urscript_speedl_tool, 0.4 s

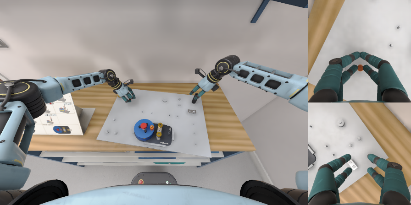R 249 443 421, -21 96 20, 71 0 70, 37, tips 19 -27 131, 19 27 131, -19 27 131, -19 -27 131. L -153 529 460, 41 91 12, 26 1 -97, 0, tips 18 7 131, 19 -6 131, -19 -12 131, -19 16 131. Base. Head 0 52. Camera 587, 0 78 62, 100 0 0

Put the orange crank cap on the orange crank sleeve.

speedl(in_tool([0.000, 0.000, 0.000, 0.00, 0.00, 0.00]), a=5) # right
rq_move(170) # right
set_thumb([0.000, 0.000, 0.000]) # right
set_index([0.000, 0.000, 0.000]) # right
set_middle([0.000, 0.000, 0.000]) # right
set_ring([0.000, 0.000, 0.000]) # right
speedl(in_tool([0.001, 0.001, -0.002, 0.00, 0.00, 0.00]), a=5) # left
rq_move(255) # left
set_thumb([0.000, 0.000, 0.000]) # left
set_index([0.000, 0.000, 0.000]) # left
set_middle([0.000, 0.000, 0.000]) # left
set_ring([0.000, 0.000, 0.000]) # left
set_base([0.000, 0.000, 0.000])
set_head([0.00, 0.00])
